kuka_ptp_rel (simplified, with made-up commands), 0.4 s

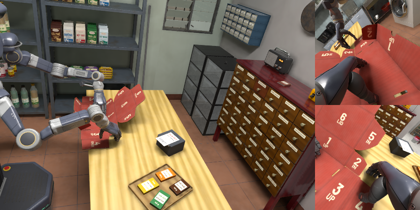R joints 40 59 -59 67 58 -71 8, 617 -220 854, -16 21 -96, 98 18 -12, 65, tips 15 7 124, 21 87 126, 4 87 126, -13 87 121, -27 90 109. L joints 21 62 -63 58 84 -75 -61, 566 43 836, 2 -2 -100, -6 100 -2, 96, tips 15 9 123, 21 -106 124, 4 -106 125, -13 -107 122, -28 -104 102. Torso joints 529. Base. Camera 506 -1276 1727, 28 81 -51, 96 -24 15

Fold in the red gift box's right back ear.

R: PTP_REL {A1 -3.44, A2 0.80, A3 -1.26, A4 -1.33, A5 0.86, A6 0.25, A7 3.22}
R: GRIP(64.6)
L: PTP_REL {A1 0.09, A2 0.01, A3 -0.03, A4 0.30, A5 -0.06, A6 -0.04, A7 0.22}
